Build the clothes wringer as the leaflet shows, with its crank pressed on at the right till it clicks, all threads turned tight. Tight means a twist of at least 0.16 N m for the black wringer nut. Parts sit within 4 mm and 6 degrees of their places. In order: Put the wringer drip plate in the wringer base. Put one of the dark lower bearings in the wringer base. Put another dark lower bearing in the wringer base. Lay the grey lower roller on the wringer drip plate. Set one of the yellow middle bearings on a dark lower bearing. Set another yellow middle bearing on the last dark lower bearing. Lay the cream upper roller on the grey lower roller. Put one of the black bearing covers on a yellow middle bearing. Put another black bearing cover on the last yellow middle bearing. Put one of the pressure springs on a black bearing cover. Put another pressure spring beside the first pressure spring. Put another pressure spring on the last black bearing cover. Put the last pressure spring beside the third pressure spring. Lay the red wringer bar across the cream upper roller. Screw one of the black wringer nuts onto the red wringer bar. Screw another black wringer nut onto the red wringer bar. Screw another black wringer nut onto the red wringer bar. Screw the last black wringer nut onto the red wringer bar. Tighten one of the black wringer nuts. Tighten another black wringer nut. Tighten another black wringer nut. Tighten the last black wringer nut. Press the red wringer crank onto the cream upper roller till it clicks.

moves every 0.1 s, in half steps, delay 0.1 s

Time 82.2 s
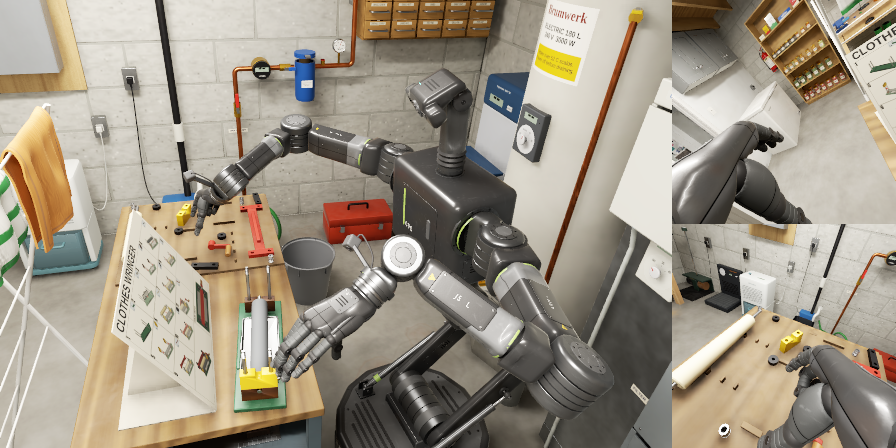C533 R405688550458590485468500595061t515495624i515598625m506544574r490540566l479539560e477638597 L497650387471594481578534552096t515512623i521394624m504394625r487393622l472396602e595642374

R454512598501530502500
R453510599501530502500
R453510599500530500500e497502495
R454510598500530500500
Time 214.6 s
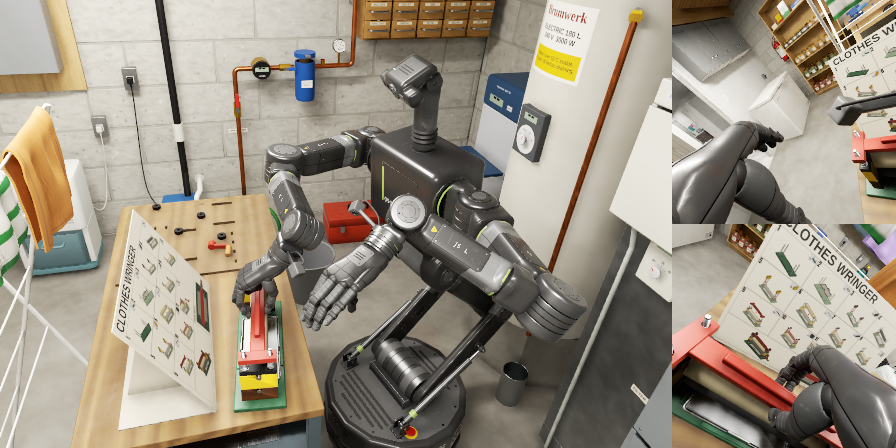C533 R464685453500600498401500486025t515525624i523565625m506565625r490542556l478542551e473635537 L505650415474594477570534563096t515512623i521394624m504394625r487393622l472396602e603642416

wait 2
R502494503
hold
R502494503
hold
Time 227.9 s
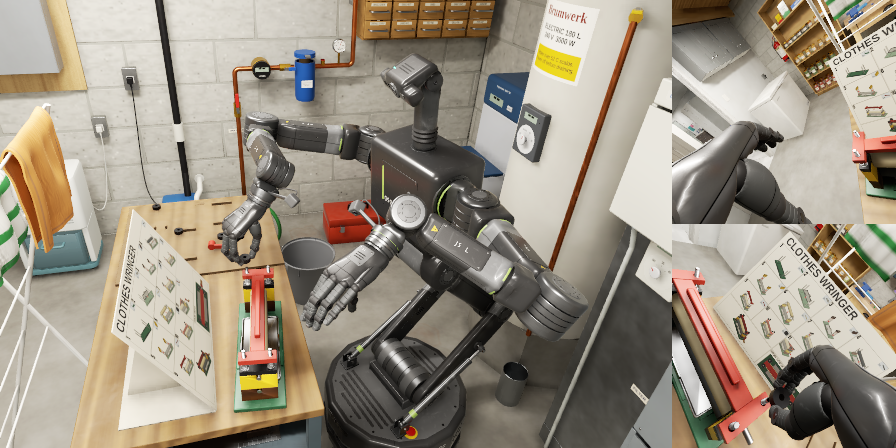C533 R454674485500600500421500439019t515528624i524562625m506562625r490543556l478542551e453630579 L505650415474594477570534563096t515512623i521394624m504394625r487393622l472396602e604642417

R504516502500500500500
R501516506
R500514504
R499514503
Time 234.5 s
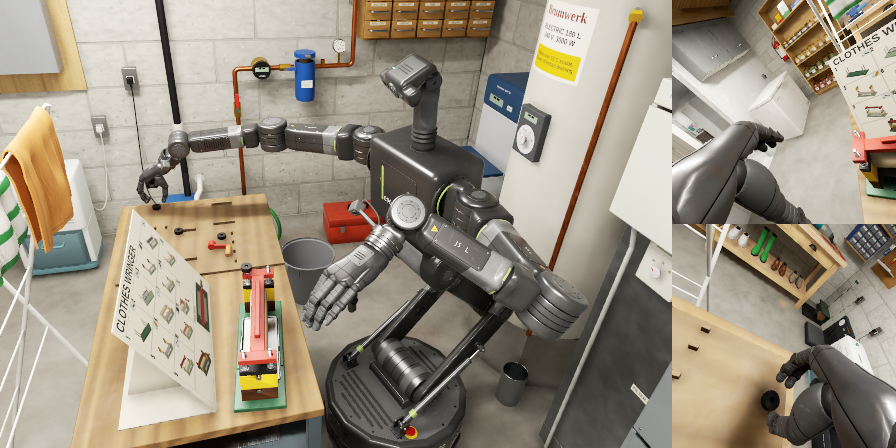C533 R355706608500600501400500499039t515520624i524574625m507573625r490540566l478539559e457650624 L505650415474594477570534563096t515512623i521394624m504394625r487393622l472396602e604642417

R501530502497500499500i500495500
R501518502t500503500i500495500m500495500
Rt500503500i500495500m500495500
R502502503i500495500m500495500
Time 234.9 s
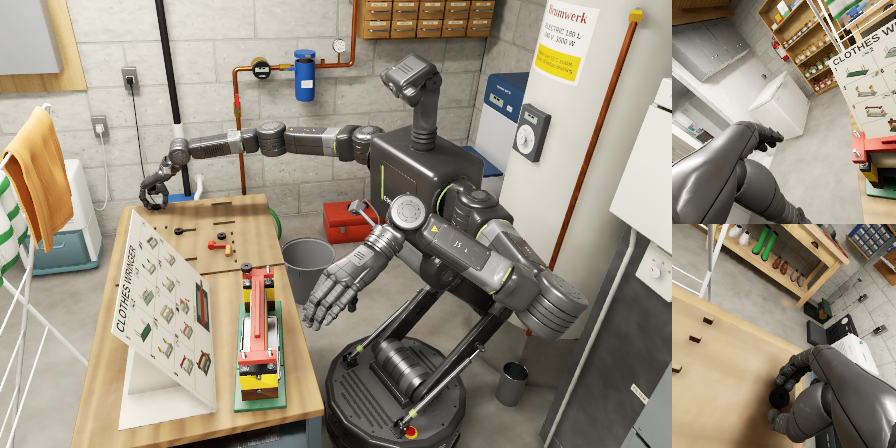C533 R355712608500600499400500499029t515524624i524567625m507567625r490540566l478539559e457653622 L505650415474594477570534563096t515512623i521394624m504394625r487393622l472396602e604642417

Rt500503500i500495500m500495500
Rt500503500i500495500m500495500
Rt500500501i500495500m500495500
Rt500502500i499499500m500499500
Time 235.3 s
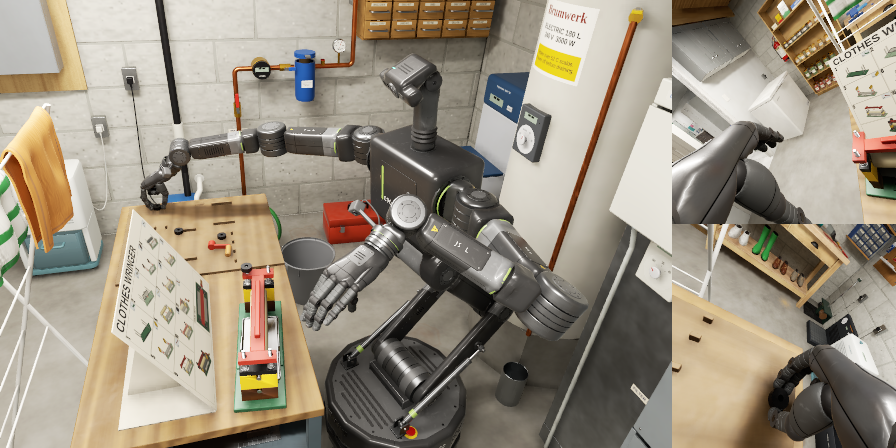C533 R355712608500600499400500500022t515525624i524562626m507562626r490540566l478539559e457653622 L505650415474594477570534563096t515512623i521394624m504394625r487393622l472396602e604642417

Rt501510498i499497499m499497498r500500499l500500499
Rt501517495i499495498m499495497r500500497l501500497
Rt501518495i499492497m499493496
Rt501518495i499490497m500491497r500500497
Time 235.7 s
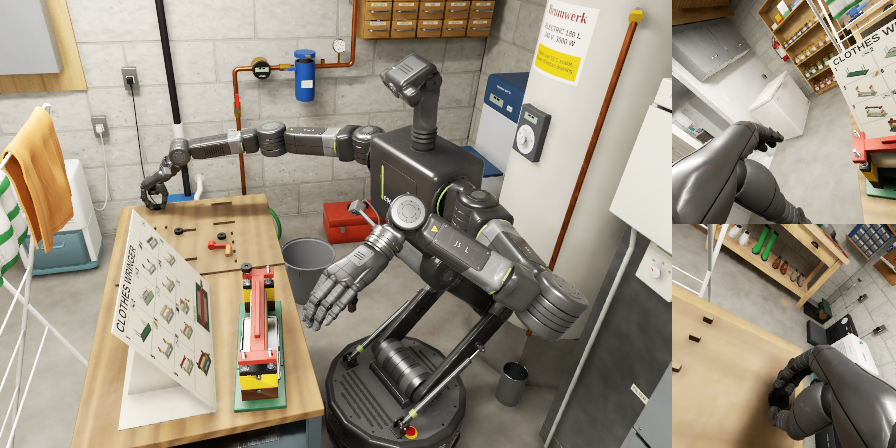C533 R355712608500600500400500500019t515527624i524562626m506562625r490540564l479539558e457653622 L505650415474594477570534563096t515512623i521394624m504394625r487393622l472396602e604642417

R503488501t501516496i498490497r500500497l501501498
R504466500m500491497l501500498e498476501
R516448488500498500500t501517495r500500497l500500498
R534446468500494500500r500500497l500500498
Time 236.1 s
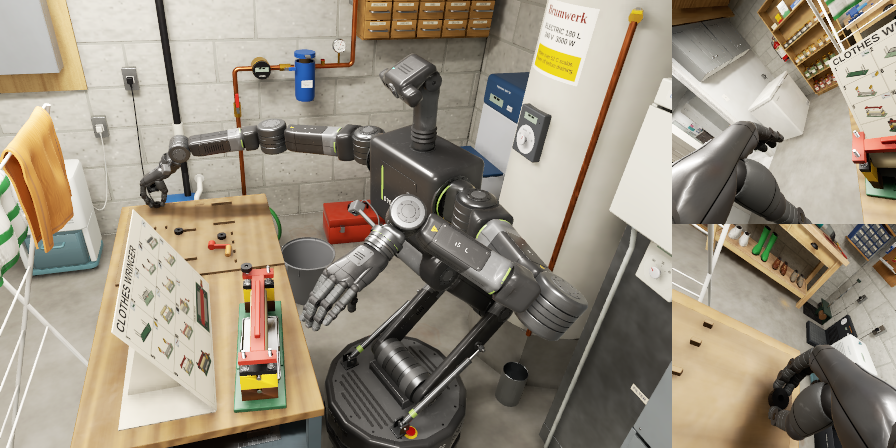C533 R356707608500600500400500499019t515527624i524561625m506561625r490540561l479540555e457651623 L505650415474594477570534563096t515512623i521394624m504394625r487393622l472396602e604642417

R553454444500490500500
R566466432500486500500r500501497l500501498
R574474422500484500500
R576478421499484498500
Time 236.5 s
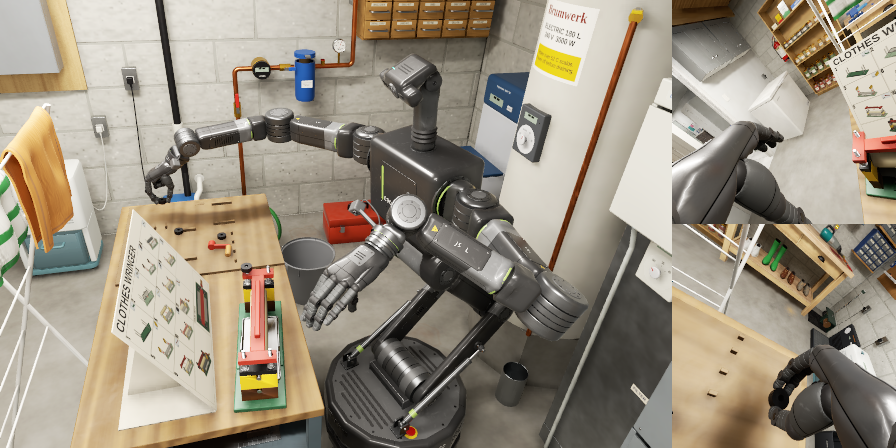C533 R367699596500600500400500492019t515527624i524561626m506561625r490541558l479540553e461646634 L505650415474594477570534563096t515512623i521394624m504394625r487393622l472396602e604642417

R575478419499484498500r499501499l500501499
R575478419499484498500e502486503
R575476419499484498500
R574476422499484498500r500502499l500501499
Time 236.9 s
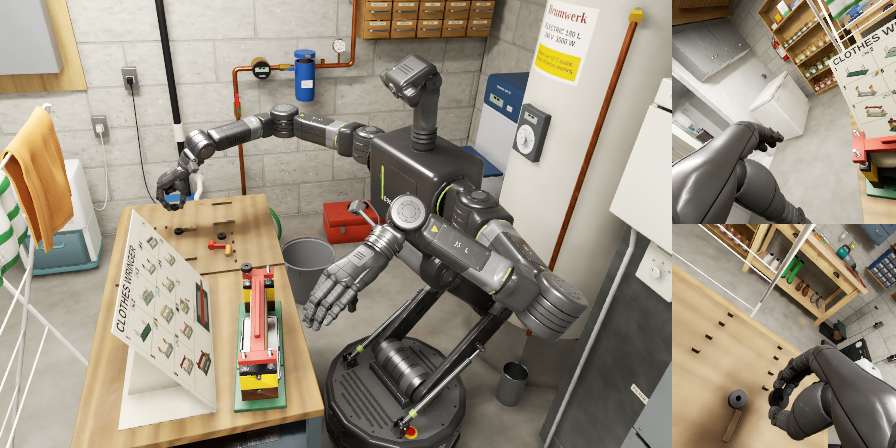C533 R384693576500600500402500479019t515527624i524561626m506561625r490542556l478541551e465643639 L505650415475594477570534563096t515512623i521394624m504394625r487393622l472396602e604642417

R574476422499484498500
R574478422499484498500
R573476420499484498500
R573476420499484498500e480486468
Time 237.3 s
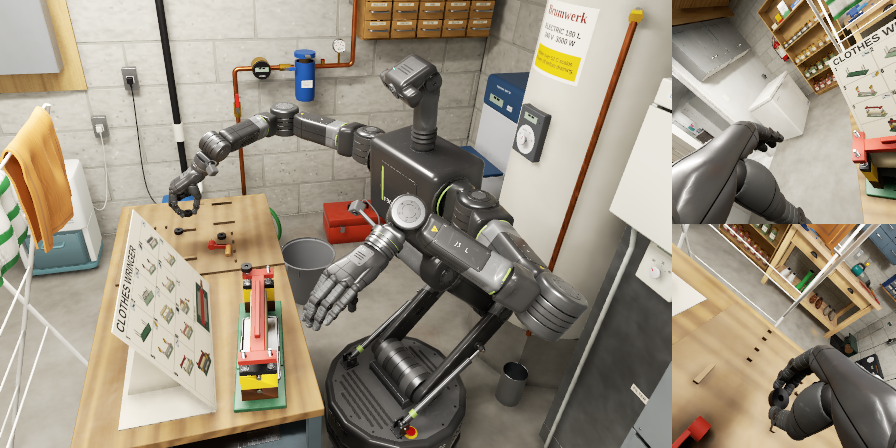C533 R398689562500600500405500470019t515527624i524561626m506561625r490543556l478542551e464642639 L505650415474594477570534563096t515512623i521394624m504394625r487393622l472396602e604642417

R574476422500484500500e479486466
R574478422500484500500e476486456
R576478421499484498500e473488448
R574474422499484498500e473486444
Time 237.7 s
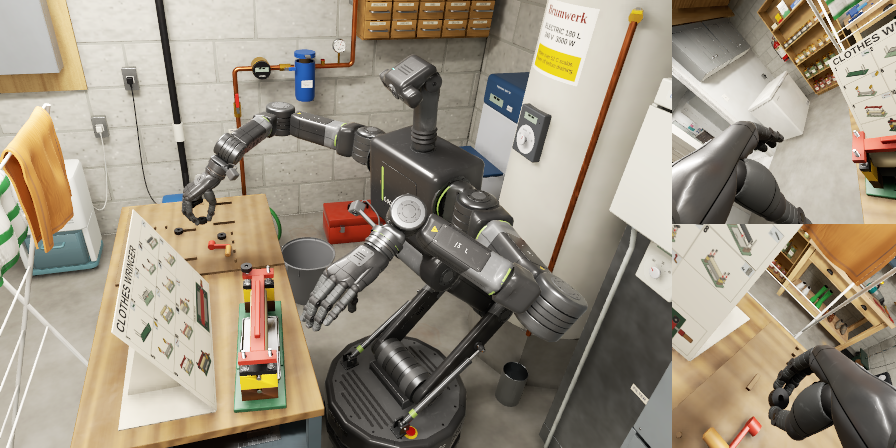C533 R413684545500600500409500459019t515527624i524561626m506561625r490543556l478542551e461640633 L505650415474594477570534563096t515512623i521394624m504394625r487393622l472396602e604642417

R574478422499484498500e474482441
R573476420500484500500e473480432
R574476422500486500500
R574476422499486498500
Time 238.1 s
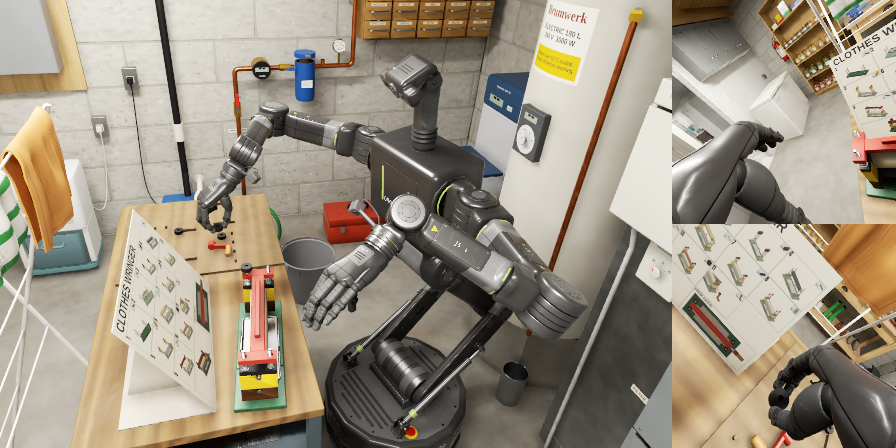C533 R428680528500600500414500449019t515527624i524561626m506561625r490543556l478542551e457636623 L505650415474594477570534563096t515512623i521394624m504394625r487393622l472396602e604642417

R574476422499484498500
R574476422499484498500
R574476422498484501500e487476410
R574476422498484501500e492472406
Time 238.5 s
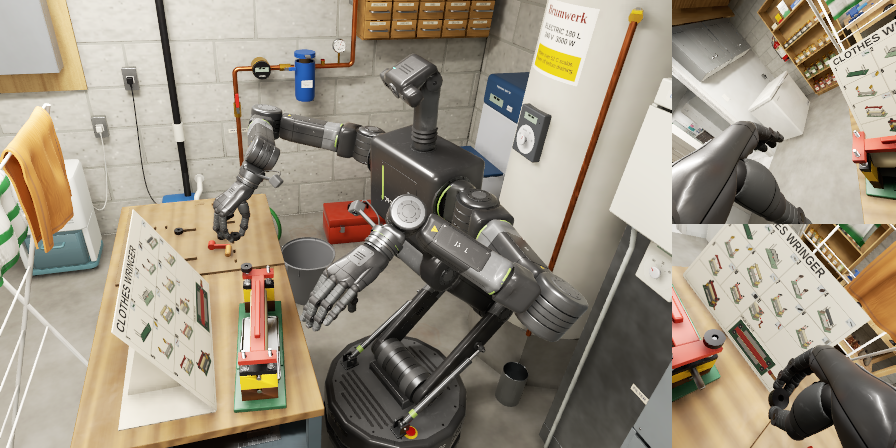C533 R444675511501600500420501440019t515527624i524561626m506561625r490543556l478542551e453634609 L505650415474594477570534563096t515512623i521394624m504394625r487393622l472396602e604642417

R574478425500484500500
R572480426499486498500
R562490436499488498500
R548500452500490500500
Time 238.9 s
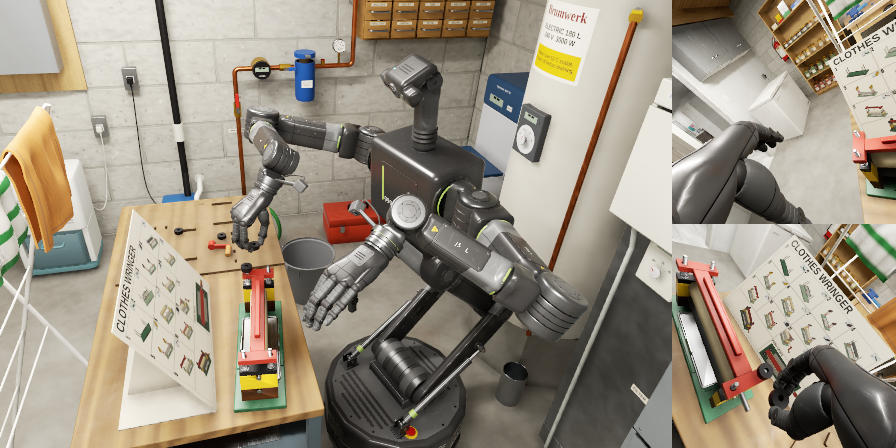C533 R458671495501600500427501432019t515527624i524561626m506561625r490543556l478542551e452629592 L505650415474594477570534563096t515512623i521394624m504394625r487393622l472396602e604642417

R528506473500494500500
R513504490
hold
hold
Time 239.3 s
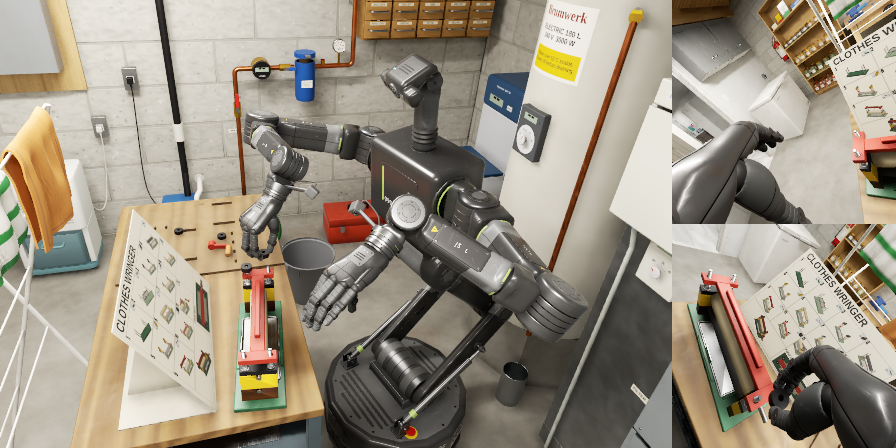C533 R464671489501600500429501429019t515527624i524561626m506561625r490543556l478542551e453629583 L505650415474594477570534563096t515512623i521394624m504394625r487393622l472396602e604642417

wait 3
R500498504
R499498505
hold
hold
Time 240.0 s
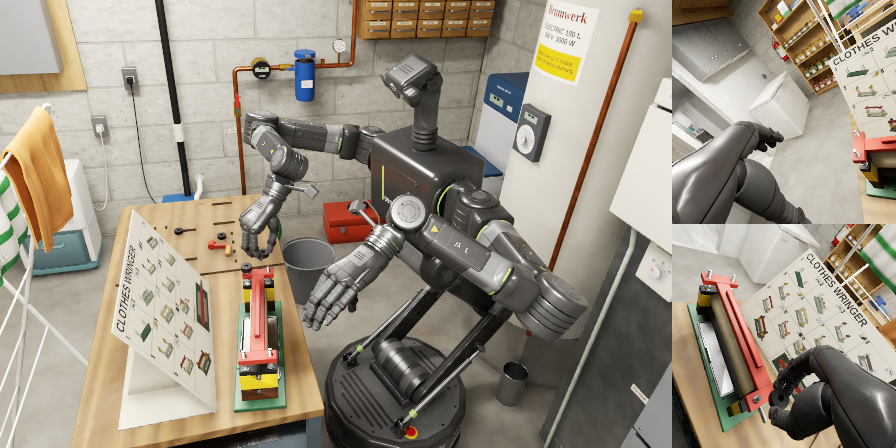C533 R463671489501600500429501429019t515527624i524561626m506561625r490543556l478542551e453629584 L505650415474594477570534563096t515512623i521394624m504394625r487393622l472396602e604642417

hold
R512506493
R523514484
R519520486
